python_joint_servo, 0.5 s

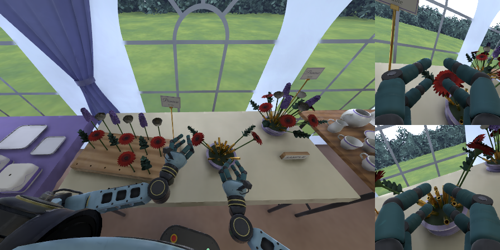R joints 1 42 -65 119 105 61 24, 424 -106 161, 99 12 -5, 10 -96 -26, 17, tips 19 -16 131, 19 16 132, -19 16 131, -19 -16 132. L joints 3 45 -58 129 113 58 16, 450 110 238, 99 -14 2, -14 -96 26, 16, tips 19 16 131, 19 -16 131, -19 -17 132, -19 16 131. Torso joints 740. Base. Camera 129 20 681, 67 17 -72, 24 -97 0
right.servo_j([0.015, 0.739, -1.134, 2.082, 1.840, 1.067, 0.427])
right.gripper.move(0.017)
right.move_thumb(0.019, -0.016, 0.131)
right.move_index(0.019, 0.016, 0.132)
right.move_middle(-0.019, 0.016, 0.131)
right.move_ring(-0.019, -0.016, 0.132)
left.servo_j([0.049, 0.786, -1.013, 2.256, 1.978, 1.008, 0.274])
left.gripper.move(0.016)
left.move_thumb(0.019, 0.016, 0.131)
left.move_index(0.019, -0.016, 0.131)
left.move_middle(-0.019, -0.017, 0.132)
left.move_ring(-0.019, 0.016, 0.131)
torso.move(0.740)
base.move(0.000, 0.000, 0.000)

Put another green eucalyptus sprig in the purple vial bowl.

right.servo_j([0.012, 0.737, -1.139, 2.083, 1.830, 1.071, 0.426])
left.servo_j([0.153, 0.817, -0.925, 2.321, 2.273, 1.004, 0.040])
left.gripper.move(0.017)
left.move_thumb(0.019, 0.015, 0.131)
left.move_middle(-0.019, -0.016, 0.132)
